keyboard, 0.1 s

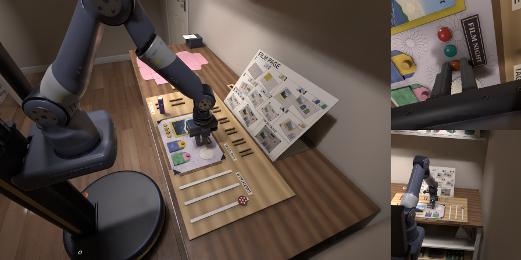R 31 563 477, 0 100 0, 94 0 35, 16. Base. Camera 594, 1 72 70, 100 -1 0

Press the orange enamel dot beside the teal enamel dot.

> z15
